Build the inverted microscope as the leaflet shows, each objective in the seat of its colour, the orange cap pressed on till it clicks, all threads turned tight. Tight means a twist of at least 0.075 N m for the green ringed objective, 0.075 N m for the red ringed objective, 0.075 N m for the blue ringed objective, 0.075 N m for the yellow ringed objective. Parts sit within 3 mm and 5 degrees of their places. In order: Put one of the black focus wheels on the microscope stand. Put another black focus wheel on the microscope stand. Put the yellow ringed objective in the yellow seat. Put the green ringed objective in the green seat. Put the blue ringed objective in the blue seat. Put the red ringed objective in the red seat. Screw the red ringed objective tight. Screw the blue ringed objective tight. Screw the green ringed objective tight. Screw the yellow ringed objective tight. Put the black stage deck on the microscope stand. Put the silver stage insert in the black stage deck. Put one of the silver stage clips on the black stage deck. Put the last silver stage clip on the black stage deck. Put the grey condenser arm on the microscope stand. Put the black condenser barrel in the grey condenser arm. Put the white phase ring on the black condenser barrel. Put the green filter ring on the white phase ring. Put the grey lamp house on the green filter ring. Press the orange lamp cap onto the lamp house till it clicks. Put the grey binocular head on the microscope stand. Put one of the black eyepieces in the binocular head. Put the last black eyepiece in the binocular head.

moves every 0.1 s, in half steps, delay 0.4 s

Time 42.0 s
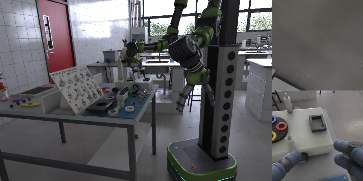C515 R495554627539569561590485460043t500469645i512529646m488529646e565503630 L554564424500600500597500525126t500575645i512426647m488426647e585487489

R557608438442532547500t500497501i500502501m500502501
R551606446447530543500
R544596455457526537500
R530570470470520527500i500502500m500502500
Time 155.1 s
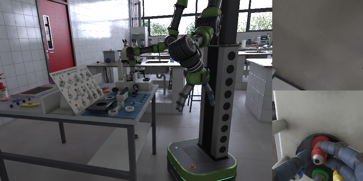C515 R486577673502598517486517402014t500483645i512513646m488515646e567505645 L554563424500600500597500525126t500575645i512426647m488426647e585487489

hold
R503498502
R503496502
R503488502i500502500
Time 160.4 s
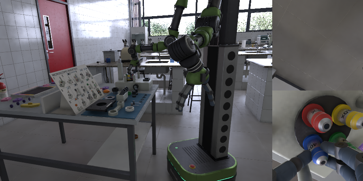C515 R481577683465594495425469441011t500485644i512513646m488514646e569505651 L554563424500600500597500525126t500575645i512426647m488426647e585487489

Rt500499500i500501500m500501500
Rt500498500i500503500m500503500
Rt500497499i500504499m500504499
R503498502t500492500i500510500m500509500
Rt500481500i500519500m500517500
Rt500476501i500525501m500523500
Rt500474501i500527501m500525500
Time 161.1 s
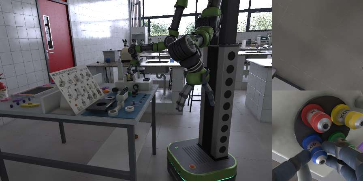C515 R481577683465594495425469441017t500482645i512515646m488517647e569505651 L554563424500600500597500525126t500575645i512426647m488426647e585487489

Rt500481500i500519500
Rt500486500m500514500
Rt500489499m500515500
Rt500491499m500517500
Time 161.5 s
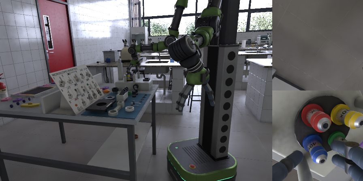C515 R481577683465594495425469441055t500463645i512535647m488535647e569505651 L554563424500600500597500525126t500575645i512426647m488426647e585487489

Rm500518499
Rm500520499
Rm500521498
R501498496t500499499m500521498
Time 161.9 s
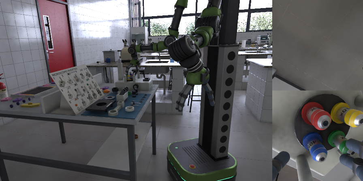C515 R481576684465594495425469441078t500449646i512549647m488539646e569505651 L554563424500600500597500525126t500575645i512426647m488426647e585487489

R500492493t500500499m500522498
R501470488500500497500t500501500m500523498
R502440477500500493500t500502500m500522498
R505414461501498488500t500503500m500517498
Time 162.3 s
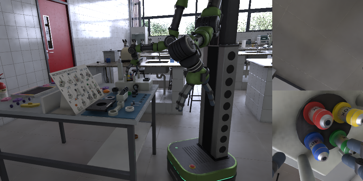C515 R482577684465594495425469441084t500445645i512550646m488543646e569505651 L554563425500600500597500525126t500575645i512426647m488426647e585487489

R507398448505494486500t500503501m500493501
R509410444506488489500t500503501m500486502
R508438456506484495500
R506468472503484500500m500492501
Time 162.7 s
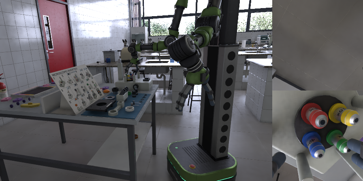C515 R481571682467594495424471441093t500446645i512550646m488563645e569505650 L554563424500600500597500526126t500575645i512426647m488426647e585487489

R502488487502490501500
R501496496
hold
hold
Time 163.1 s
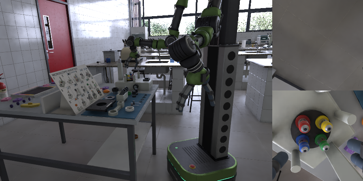C515 R482558674472596497427477436085t500449646i512550646m488552646e570506648 L554564424500600500597500525126t500575645i512426647m488426647e585487489

hold
hold
hold
R500502503
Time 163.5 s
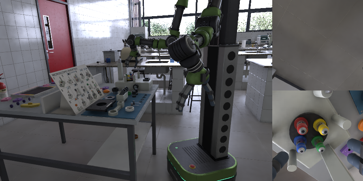C515 R482557672472596496429477433083t500449646i512550646m488550647e571506648 L554563424500600500597500525126t500575645i512426647m488426647e585487489

hold
hold
R502500501
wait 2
B502501502
B509505506
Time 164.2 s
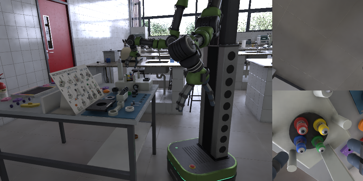C515 R482557673472596496429477433083t500449646i512550646m488550647e570506648 L554563424500600500597500525126t500575645i512426647m488426647e585487489

B519511513
B530517520
B538521526
B545525530
B549528533
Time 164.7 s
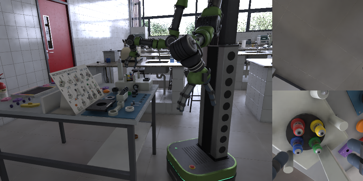C515 R479557668472596495430476432083t500449646i512550646m488550647e566506644 L555562421500600500596500527126t500575645i512426647m488426647e584487485

B552530535
B551530536
B550529535
B546527533
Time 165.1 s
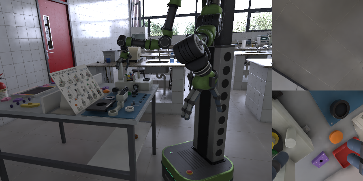C515 R457558639473596493436477426083t500449646i512550646m488550647e547506624 L554564400500600500594500535126t500575645i512426647m488426647e578487467

B541523529
B533519523
B525514517
B515508510
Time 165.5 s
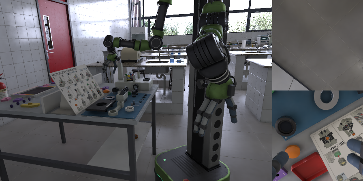C515 R437557604473596491444477420083t500449646i512550646m488550647e528506598 L558564376500600500589500545126t500575645i512426647m488426647e575487446

hold
hold
hold
hold
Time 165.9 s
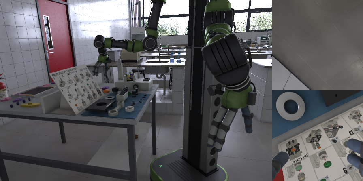C515 R427557584474596490449477417083t500449646i512550646m488550647e519506584 L561564363500600501587500550126t500575645i512426647m488426647e574488435

hold
hold
hold
hold
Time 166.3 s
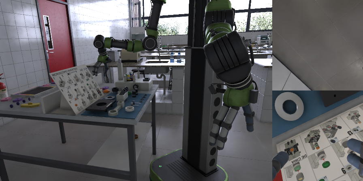C515 R428557586474596489449476417083t500449646i512550646m488550647e519506584 L562563365500600500587500550126t500575645i512426647m488426647e574487435

hold
R509502492502498497500
R514508475506494495500
R524522445512488491500
